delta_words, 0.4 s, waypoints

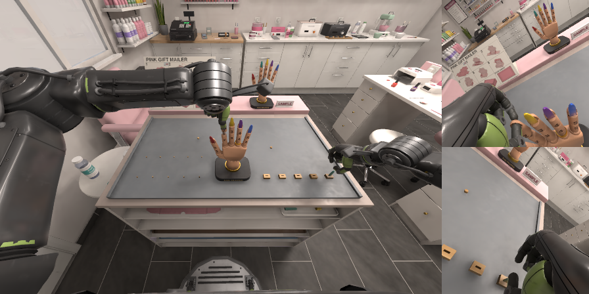R 431 461 342, -1 100 -1, 8 1 100, 8, tips 18 31 106, 18 64 107, 6 44 74, -10 40 66, -22 40 59. L 5 286 385, 8 98 15, 10 15 -98, 0, tips 18 -34 106, 19 -54 108, 6 -44 65, -10 -42 58, -22 -41 53. Base. Head -1 46. Camera 543, 0 72 70, 100 0 0

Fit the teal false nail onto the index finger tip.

R right 23 down 22 near 2 tipnear 1 close 1t500500499i500500500m500500500r500500500l500500499 L left 1 open 1t500497498i501504498m500500500r500500500l501501500 B500500500 E499500
